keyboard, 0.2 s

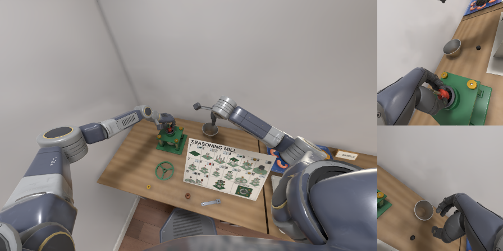R 135 524 442, 0 100 0, 20 0 98, 32, tips 15 23 124, 24 70 125, 6 70 126, -10 40 66, -21 39 60. L -121 645 479, 0 100 -1, -79 -1 -61, 15, tips 15 -31 124, 24 -60 125, 6 -61 125, -10 -43 56, -22 -42 51. Base. Camera 816, 0 79 62, 100 0 0

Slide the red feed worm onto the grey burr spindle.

R> x1 L> f2 w1 q6 x15
